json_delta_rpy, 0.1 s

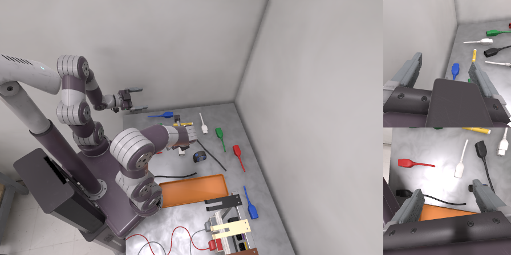R 326 -100 1043, 18 39 -90, 95 -30 6, 94. L 395 237 1029, 90 -32 -29, -41 -82 -39, 94. Base. Camera -46 -464 1905, 46 36 -82, 68 -73 6

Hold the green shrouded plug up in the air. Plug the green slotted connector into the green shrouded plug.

{"right": {"position": {"x": 10.1, "y": -2.6, "z": -4.6}, "rotation": {"roll": 0.0, "pitch": 0.1, "yaw": -0.5}, "grip": 0.70}, "left": {"position": {"x": 0.2, "y": -2.8, "z": -5.3}, "rotation": {"roll": -0.3, "pitch": 1.6, "yaw": 0.0}, "grip": 0.70}}
